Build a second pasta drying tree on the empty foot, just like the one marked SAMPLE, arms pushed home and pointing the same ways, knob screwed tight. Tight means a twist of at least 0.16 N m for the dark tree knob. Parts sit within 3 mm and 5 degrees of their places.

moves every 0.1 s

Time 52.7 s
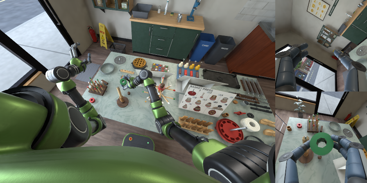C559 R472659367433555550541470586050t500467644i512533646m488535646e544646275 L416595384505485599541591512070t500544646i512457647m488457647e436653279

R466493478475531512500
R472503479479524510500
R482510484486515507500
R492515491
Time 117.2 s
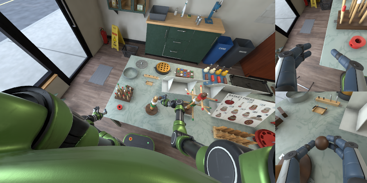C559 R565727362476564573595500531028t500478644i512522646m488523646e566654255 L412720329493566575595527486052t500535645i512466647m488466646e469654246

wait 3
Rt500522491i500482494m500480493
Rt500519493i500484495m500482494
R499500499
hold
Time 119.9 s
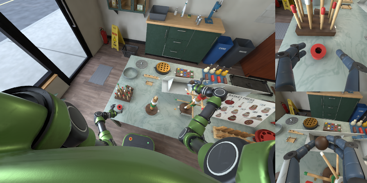C559 R625663366510553584599491494028t500477645i512522646m488523646e578652257 L451734338530562573592500462081t500550645i512452647m488452646e460655244

R569474466502517504500
R569479459501517505500
R566485452500518506500t500521492i500483494m500481493
R563491446499518507500t500522492i500482494m500480493
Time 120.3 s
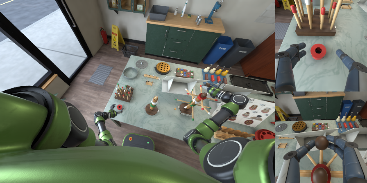C559 R648656352523553582597498474028t500477645i512522646m488523646e585651255 L451734338530562573592500462081t500550645i512452647m488452646e460655244

R559497441498518509500t500525490i500480493m500478492
R555501438496517510500
R551505435495517511500t500527488i500478491m500476490
R547507432495516511500
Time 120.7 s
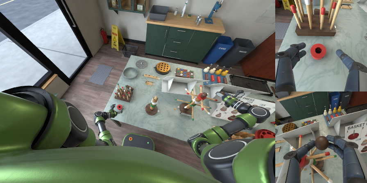C559 R667657331531560574589508456028t500477644i512522646m488522646e589650250 L451734338530562573592500462081t500550645i512452647m488452646e460655244

R542510429494516512500 L499500500
R539511427494516512500m500476491
R536512426494517513500
R533513425495517513500
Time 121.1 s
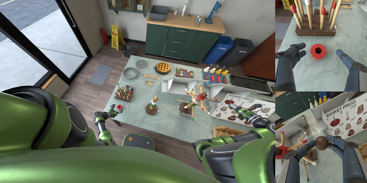C559 R681661306535569564578517439028t500477644i512522646m488522646e593649243 L451734339530562573592500462081t500550645i512452647m488452646e460655244

R531513424496517514500
R528514423496516514500
R527514422496516514500
R525514422497516514500
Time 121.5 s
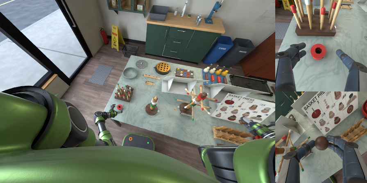C559 R690667280534577554561526425028t500477644i512522646m488522646e597648237 L451734339530562573592500462081t500550645i512452647m488452646e459655244

R523514425497516514500
R520513430498515513500
R517510441498513511500
R512507454498510509500
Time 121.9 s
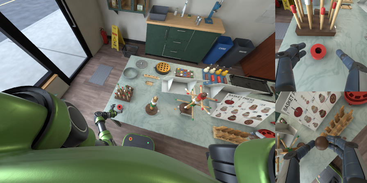C559 R697671258530582548544533416028t500477644i512522646m488522646e603645229 L451734339530562573592500462081t500550645i512452647m488452646e459655245

R507504472499506505500
hold
hold
hold
hold
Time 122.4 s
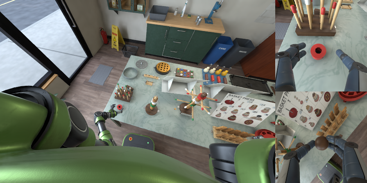C559 R698672253529584546539533414028t500477644i512522646m488522646e605644227 L451734339530562573592500462081t500550645i512452647m488452646e459655244

hold
hold
R498498500 L498500500
hold
L498500500
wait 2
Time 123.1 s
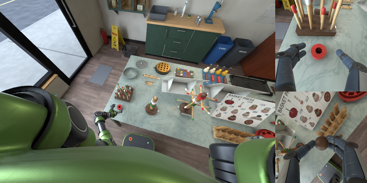C559 R698672253529584546539533414028t500477644i512522646m488522646e605644227 L451734339530562573592500462081t500550645i512452647m488452646e459655245

L499508502500501500500t500496500i500503500m500503500
L499517506t500492500i500505500m500506500
L499526509500502500500t500497500i500502500m500503500
L499529511500502500500t500491500i500507500m500508500
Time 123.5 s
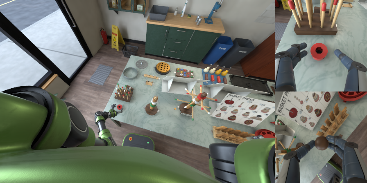C559 R698672253529584546539533414028t500477644i512522646m488522646e604644227 L451739341531561573592500461072t500544645i512455647m488456646e457656248

L499527510500502500500t500502500i500500499m500499500
L500522508
L500513504499501500500i500498500
L500506502
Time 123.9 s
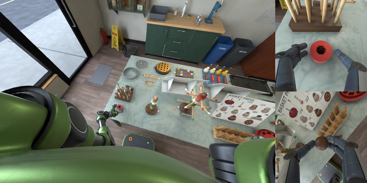C559 R698672253529584546539533414028t500477644i512522646m488522646e605644227 L451747343532561572591500459073t500546645i512455646m488455646e452657255

hold
hold
L498500499
hold
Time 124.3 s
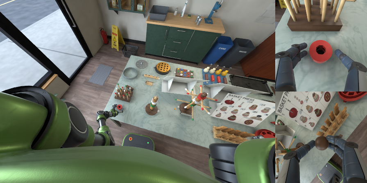C559 R698672253529584546539533414028t500477644i512522646m488522646e605644227 L451747344533562571591500458074t500546645i512455647m488455646e451657256

Lt500495500i500505500m500505500
hold
Lt500495500i500505500m500505500
Lt500495500i500505500m500505500
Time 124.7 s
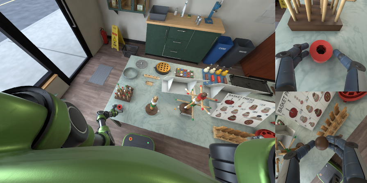C559 R698672253529584546539533414028t500477644i512522646m488522646e605644227 L451747343533562571591500459064t500541645i512460647m488460646e451657256

Lt500495500i500505500m500505500
Lt500495500i500505500m500505500
Lt500495500i500505500m500505500
Lt500495500i500505500m500505500
Lt500499500i500501500m500501500
Lt500488498i500509499m500508499
Lt500476493i500518496m500517496
